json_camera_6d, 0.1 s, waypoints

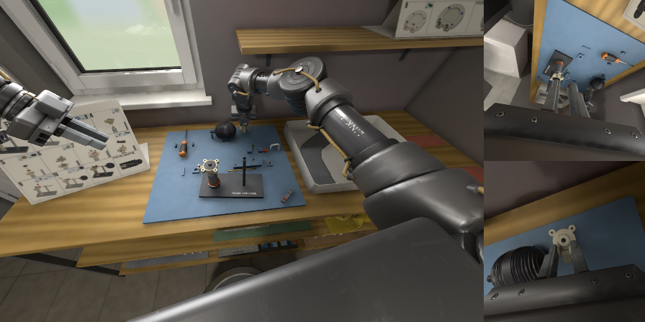R 12 -190 813, 2 30 95, 100 -2 -1, 23. L -349 -49 398, 54 42 73, -28 -73 62, 18. Base. Head -16 50. Camera 1398, 0 -65 -76
{"right": {"position": [0.012, -0.190, 0.813], "rotation": [-0.016, -0.954, 0.299, 1.000, -0.021, -0.013], "gripper": 0.023}, "left": {"position": [-0.349, -0.049, 0.398], "rotation": [-0.794, 0.540, 0.280, -0.277, -0.731, 0.623], "gripper": 0.018}, "base": [0.000, 0.000, 0.000], "head": [-0.280, 0.865]}

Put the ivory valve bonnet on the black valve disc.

{"right": {"position": [0.023, -0.152, 0.767], "rotation": [-0.235, -0.912, 0.336, 0.971, -0.201, 0.133], "gripper": 0.016}, "left": {"position": [-0.349, -0.049, 0.398], "rotation": [-0.798, 0.530, 0.287, -0.267, -0.737, 0.621], "gripper": 0.018}, "base": [0.000, 0.000, 0.000], "head": [-0.270, 0.865]}
